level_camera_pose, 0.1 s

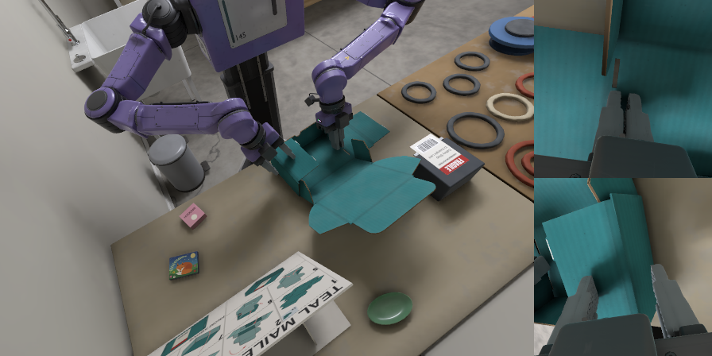R -47 570 427, 43 90 6, -78 40 -48, 54. L 124 631 524, 14 96 -26, -86 -2 -51, 7. Base. Camera 653, -13 83 55, 99 15 0
R488642357543590506422540452054 L531658381514596474414498449007 B500500500

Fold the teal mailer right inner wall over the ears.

R489645357529595494417522449055 L531658381515596475415500448000
